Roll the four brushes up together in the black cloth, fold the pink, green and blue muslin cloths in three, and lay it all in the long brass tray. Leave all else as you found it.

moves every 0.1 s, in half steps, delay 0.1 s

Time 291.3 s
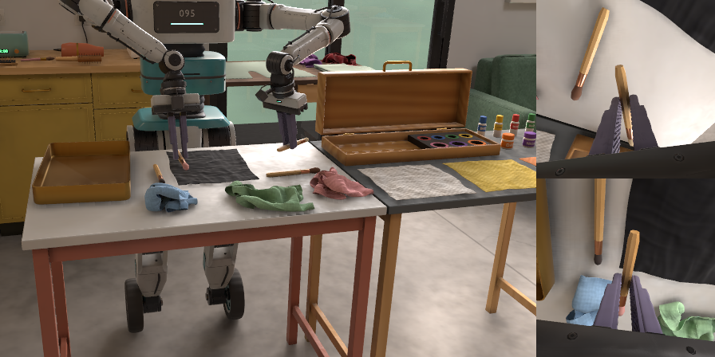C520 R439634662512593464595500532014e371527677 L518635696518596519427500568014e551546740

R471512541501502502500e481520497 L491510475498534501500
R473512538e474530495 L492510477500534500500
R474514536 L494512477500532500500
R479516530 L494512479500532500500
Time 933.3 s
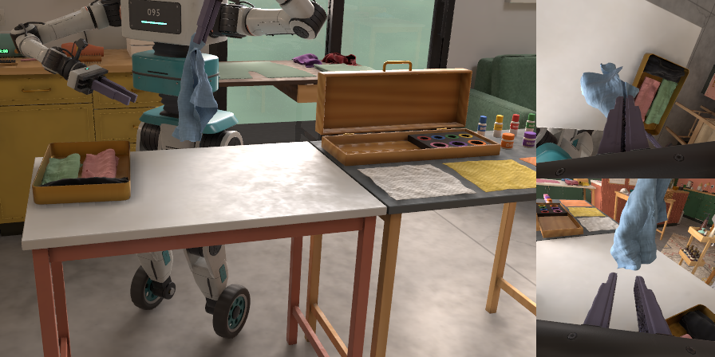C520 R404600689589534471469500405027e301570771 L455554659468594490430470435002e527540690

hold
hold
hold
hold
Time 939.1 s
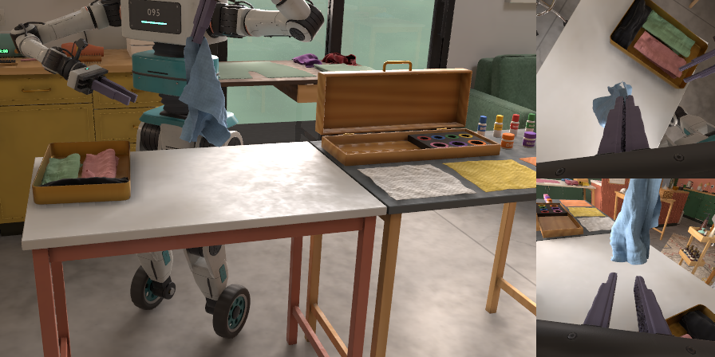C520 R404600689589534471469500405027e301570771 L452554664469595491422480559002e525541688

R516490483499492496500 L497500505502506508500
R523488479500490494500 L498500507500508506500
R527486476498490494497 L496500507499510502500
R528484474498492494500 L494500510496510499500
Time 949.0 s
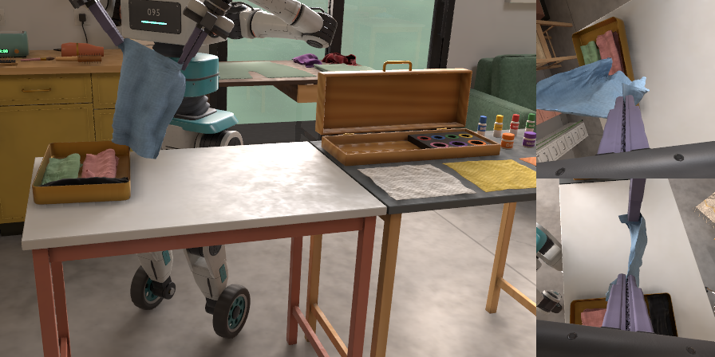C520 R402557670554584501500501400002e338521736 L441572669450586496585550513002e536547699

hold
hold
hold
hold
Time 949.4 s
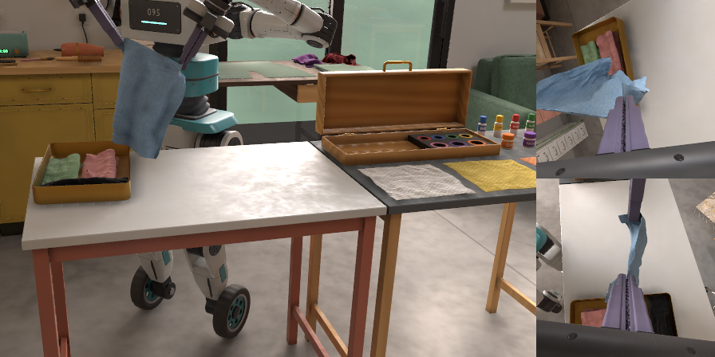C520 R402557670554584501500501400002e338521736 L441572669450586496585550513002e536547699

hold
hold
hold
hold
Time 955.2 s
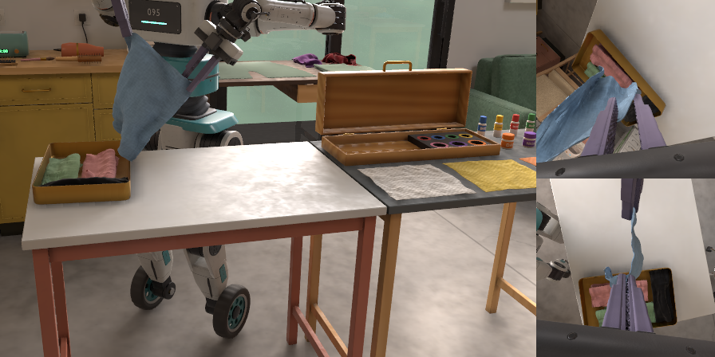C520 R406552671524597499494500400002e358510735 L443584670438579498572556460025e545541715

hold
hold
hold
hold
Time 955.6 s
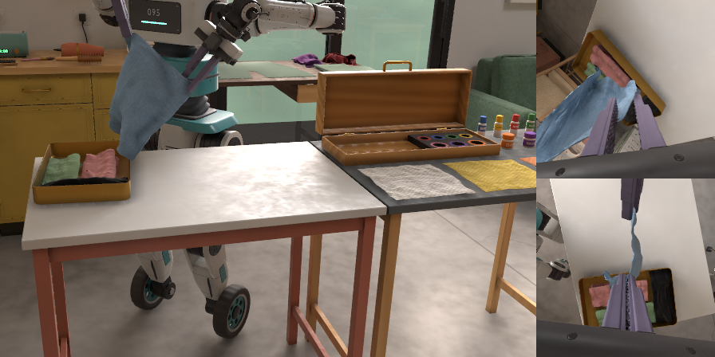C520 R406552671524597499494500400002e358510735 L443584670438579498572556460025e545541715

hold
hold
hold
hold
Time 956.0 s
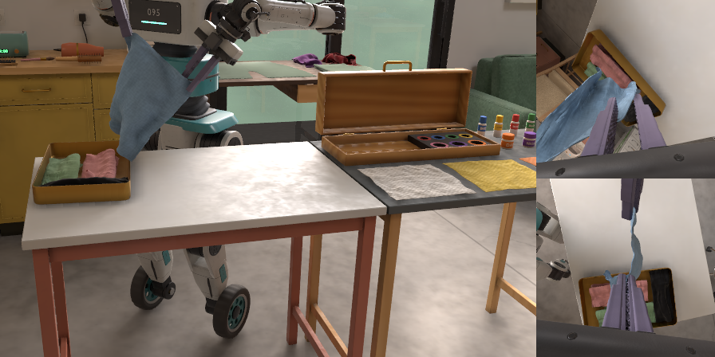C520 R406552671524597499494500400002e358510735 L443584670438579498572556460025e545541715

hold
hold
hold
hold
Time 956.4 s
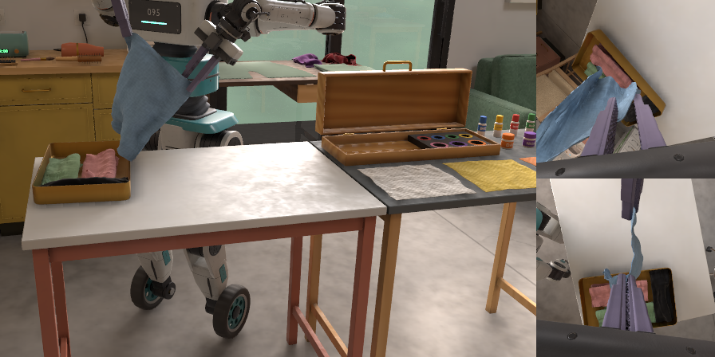C520 R406552671524597499494500400002e358510735 L443584670438579498572556460025e545541715

hold
hold
hold
hold
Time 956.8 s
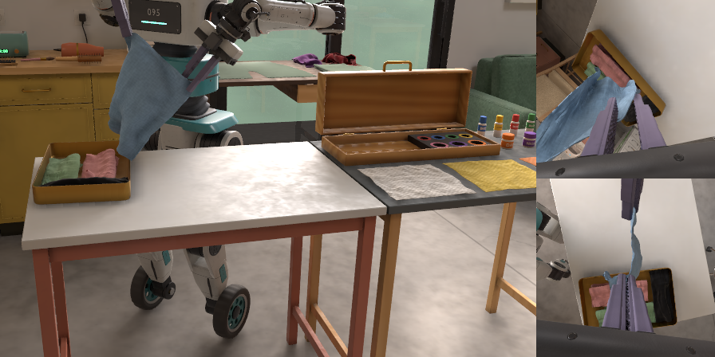C520 R406552671524597499494500400002e358510735 L443584670438579498572556460025e545541715

hold
hold
hold
hold
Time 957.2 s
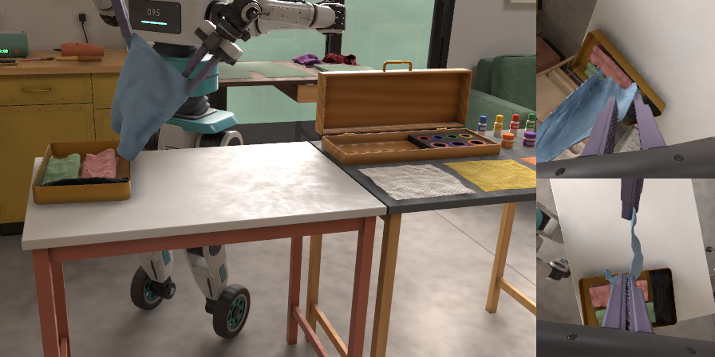C520 R406552671524597499494500400002e358510735 L443584670438579498572556460025e545541715

L498500501500500500514
L491506498
L487510497500500500527
L487510497
L491506496
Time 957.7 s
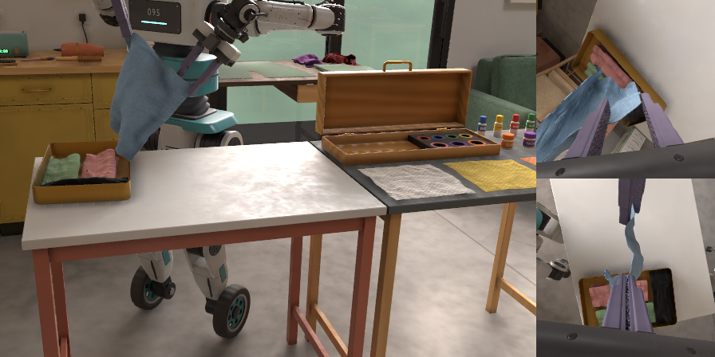C520 R406552670524597499494500400002e358510735 L441586670438579498573556460052e544542713

hold
L499500498
L500500500
L502498499
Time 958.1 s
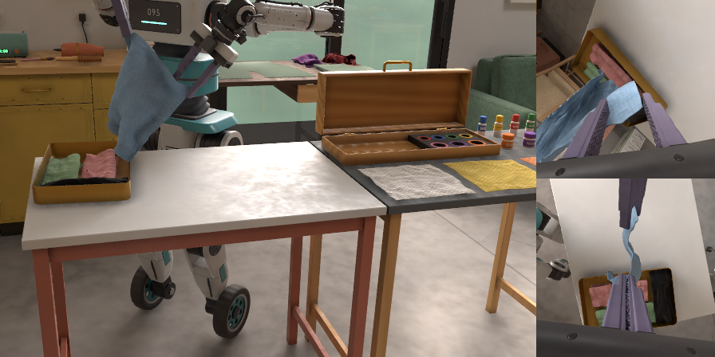C520 R406552671524597499494500400002e358510735 L440586669438579498572556460052e544542712

L509490502
L519478503
L533464506
L541458506
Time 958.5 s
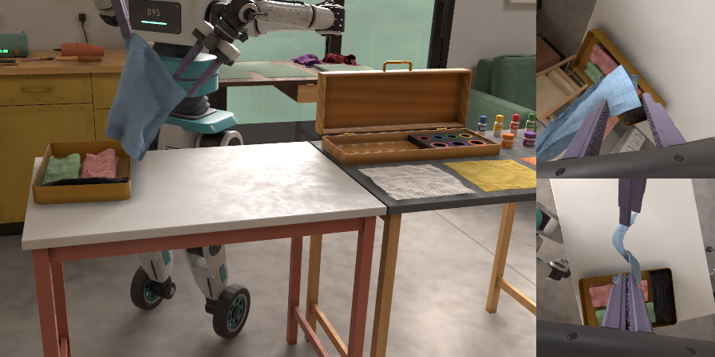C520 R406552671524597499494500400002e358510735 L444583670438579498573556460052e545540716

L528472505
hold
L499500498
hold
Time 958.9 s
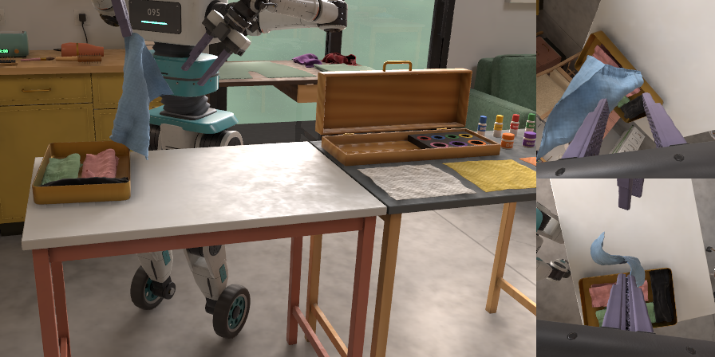C520 R406552671524597499494500400002e358510735 L448578670438579498572556460052e547539719

hold
hold
hold
hold
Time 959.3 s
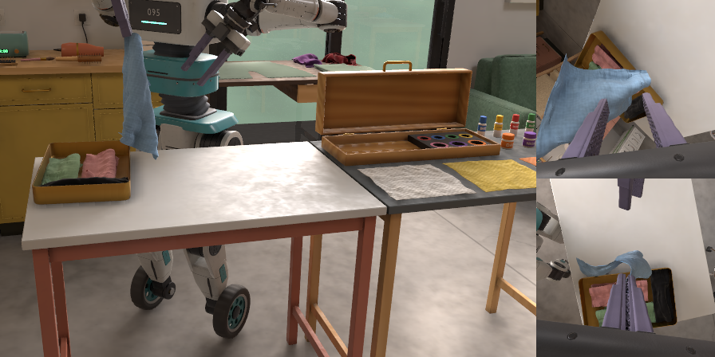C520 R406552671524597499494500400002e358510735 L448578670438579498572556460052e546539719

hold
hold
hold
hold
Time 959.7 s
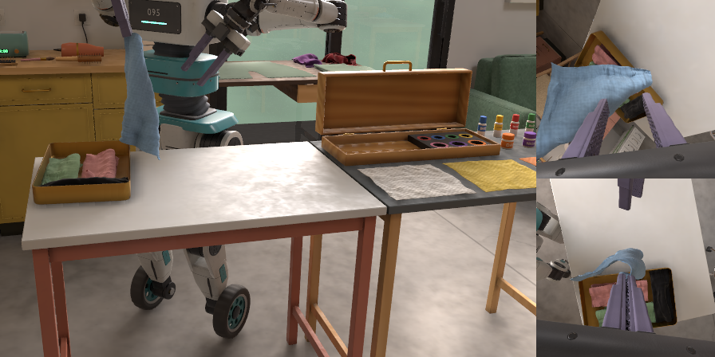C520 R406552671524597499494500400002e358510735 L448578670438579498572556460052e546539719

hold
hold
hold
hold
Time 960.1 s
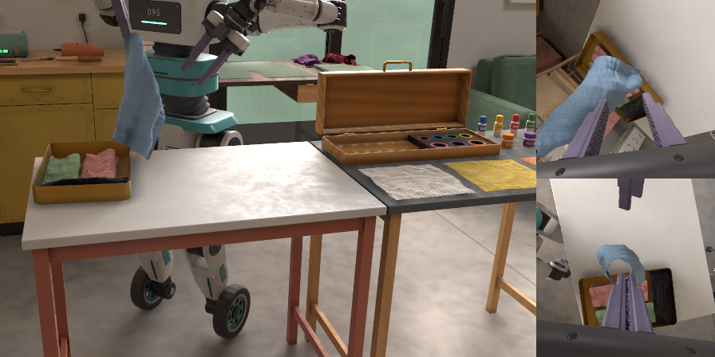C520 R406552671524597499494500400002e358510735 L448578670438579498572556460052e546539719

hold
hold
hold
hold
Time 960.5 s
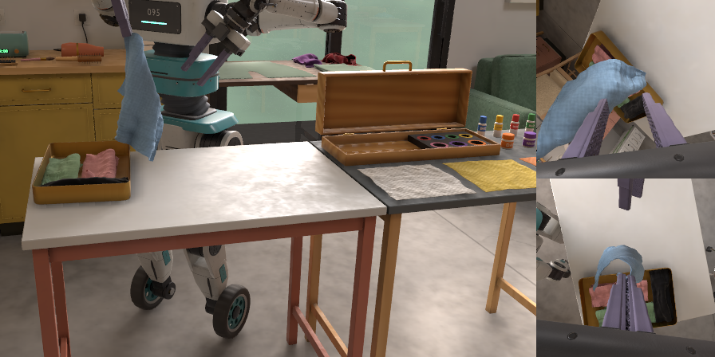C520 R406552671524597499494500400002e358510735 L448578670438579498572556460052e546539719

hold
hold
hold
hold
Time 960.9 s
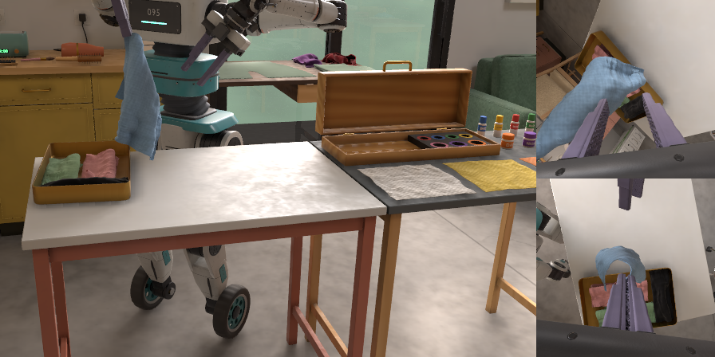C520 R406552671524597499494500400002e358510735 L448578670438579498572556460052e546539719

hold
hold
hold
hold
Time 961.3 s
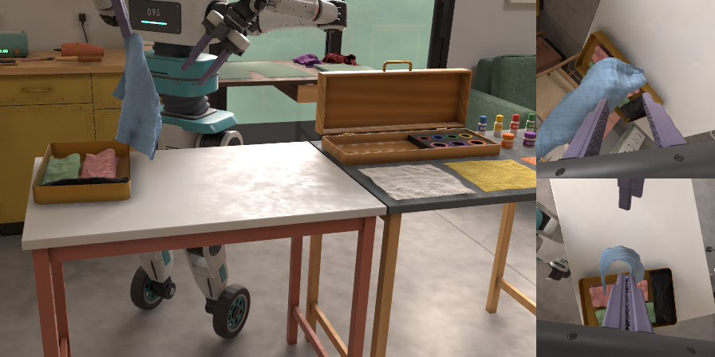C520 R406552671524597499494500400002e358510735 L448578670438579498572556460052e546539719

hold
hold
hold
hold
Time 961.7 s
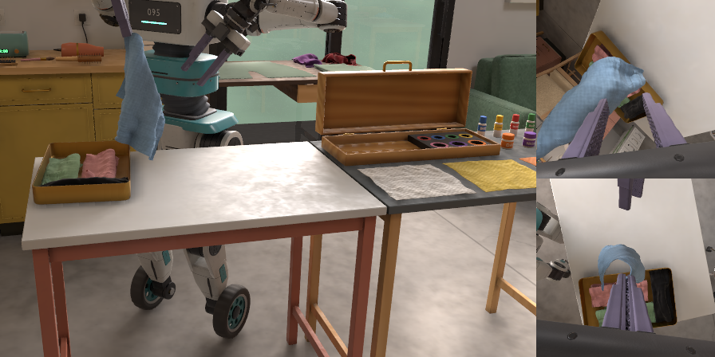C520 R406552671524597499494500400002e358510735 L448578670438579498572556460052e546539719

hold
hold
hold
hold
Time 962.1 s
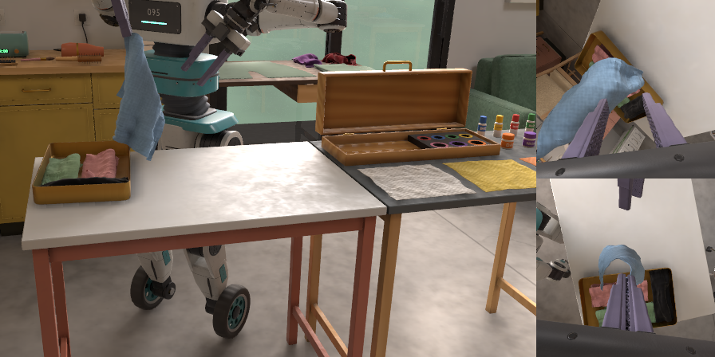C520 R406552671524597499494500400002e358510735 L448578670438579498572556460052e546539719

hold
hold
hold
hold
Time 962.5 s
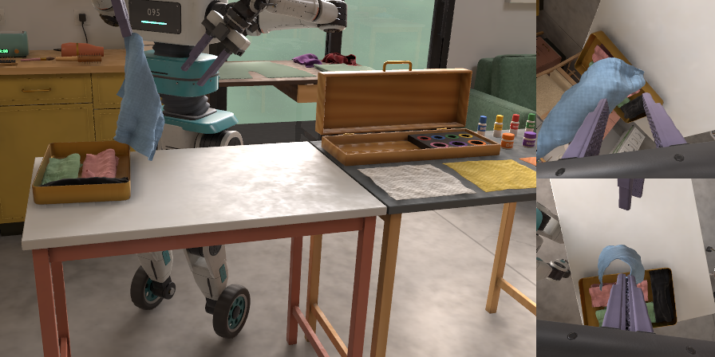C520 R406552671524597499494500400002e358510735 L448578670438579498572556460052e546539719

hold
hold
hold
hold
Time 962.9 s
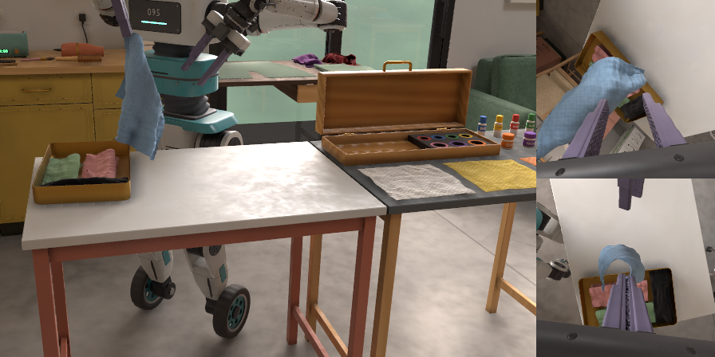C520 R406552671524597499494500400002e358510735 L448578670438579498572556460052e546539719

hold
hold
hold
hold
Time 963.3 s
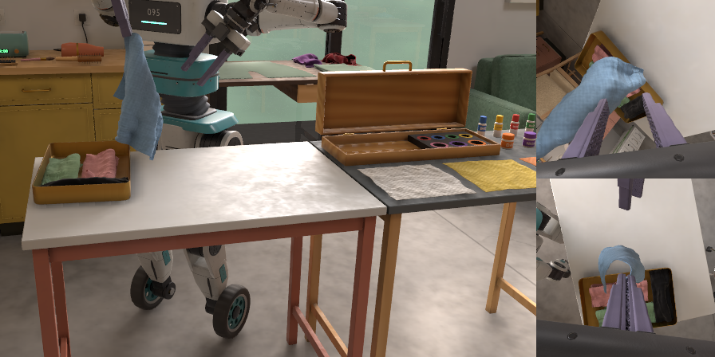C520 R406552671524597499494500400002e358510735 L448578670438579498572556460052e546539719

hold
hold
R500500500502506499500 L501500498509490502500
R498500501502510499500 L503502495516482506496
R499500502502512499500 L502502493518480506500
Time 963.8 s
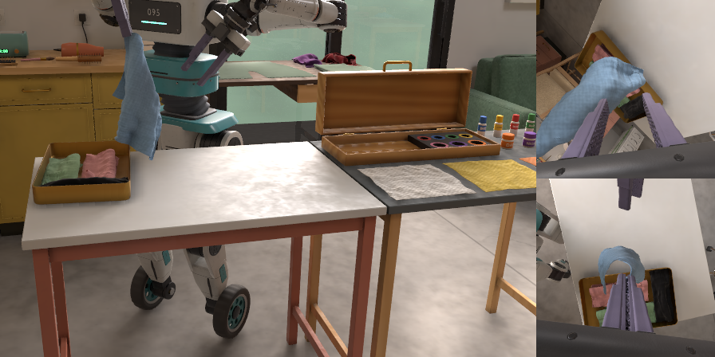C520 R406552671524597499491501400002e358510735 L448578670437577499574560468052e547539720

R499498502502516499500 L502502493518480506495
R499500502504518499500 L500502494516480506500
R497500503504520499500 L500502494516478506500
R497500503504520499500 L500502494518478506500
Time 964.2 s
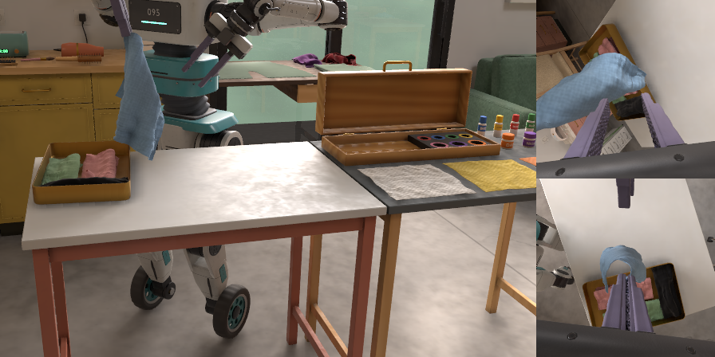C520 R406552671525597498480503402002e356509736 L449579668434575499575565486047e547538721

R497500503504522499500 L500502494518480506496
R497500503504524499500 L501504496518480506500
R497500505506526498500 L501504496516480506500e502500508
R497498505506528498500 L500502494516480506500
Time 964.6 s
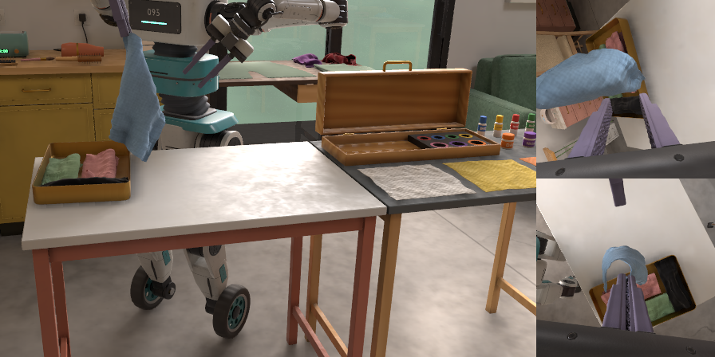C520 R405552672525597496463506407002e353508737 L449579667431573498572569507043e547537723

R497498503504528499500e490486511 L500504494518480506497
R497500503504528499500 L501504496518478506500
R497500505506530498500 L501504498518478506500
R497500505505532497500 L499504498516480506500
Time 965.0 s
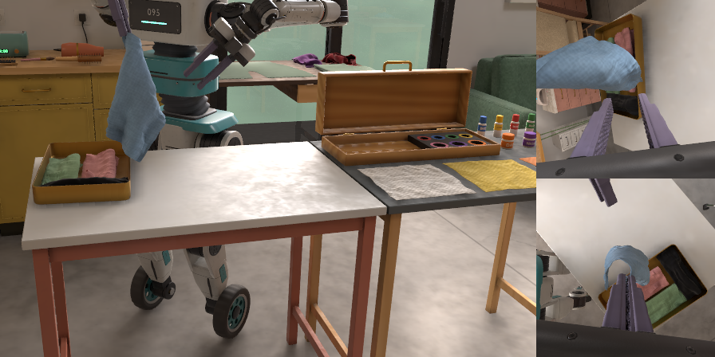C520 R404552673525597495444510418002e351506739 L449580666428570496566570528040e548536724

R495500505505532497500 L499504496516480506496
R495500505508532498500 L498504499518480506500
R495500505508534498500 L498504501518480506500
R497500503506534498500 L498504499518482506500
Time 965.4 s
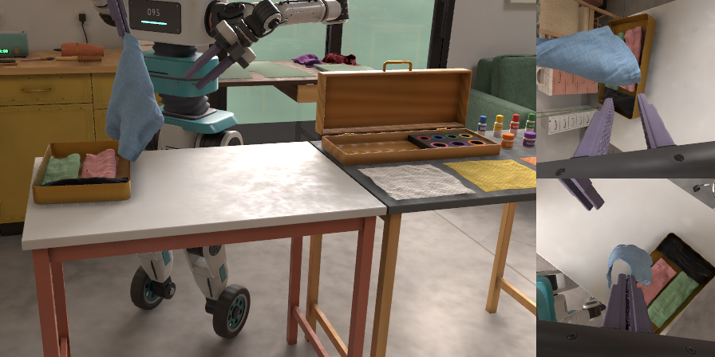C520 R403552674525597493423515438002e348504741 L449581666426567494556567549036e548535726

R495498505505534497500 L498504499520486507500
R495498505505536497500 L498506499521486509500
R495500505505536497500 L496506499520486507497
R497500505507536496500 L496506499520486507500
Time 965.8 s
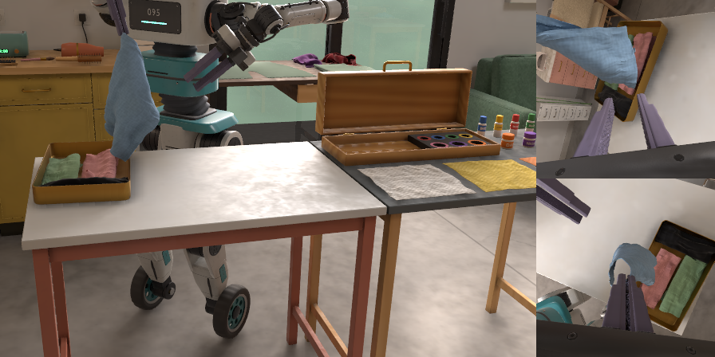C520 R403552675525596490411519458002e346502744 L448582665423564496547562563036e548534726

R495500503507536496500 L496506499520486507500
R495500503505536497500 L495506497520484507500
R496498507505536497500e496480518 L493506498521486509500
R495498505507534496500 L493506498521486509500
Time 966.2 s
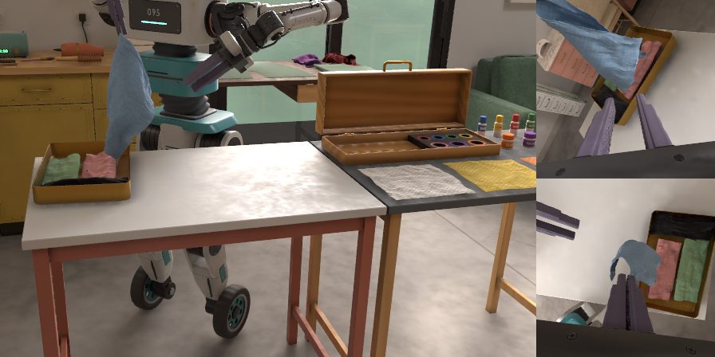C520 R401552676525596487403523489002e344499747 L447584665419559497535551579033e548535725

R497500505507534496500 L493508498520486507500
R497500505505536497500 L491508498520486507500
R495498505505536497500 L491508498520486507497
R495500505505534495500 L491508498520486507500
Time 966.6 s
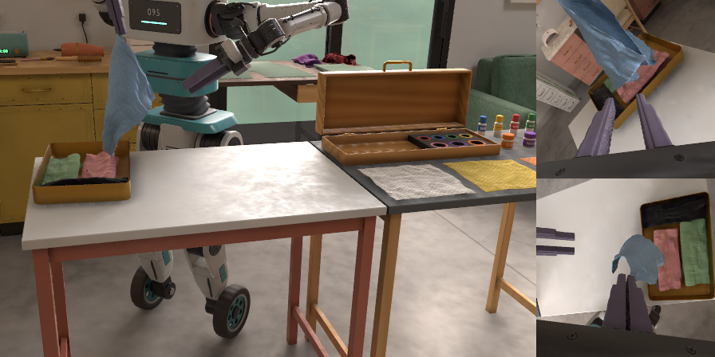C520 R401552677524596485404526512002e344496750 L445585664417555497524541588033e548535724

R495500505505532495500 L491508496521484509500
R495500503505532497500 L491508496521484509500
R497500505507532496500 L491508498520486507500
R497500505505532495500 L491508496520486507500
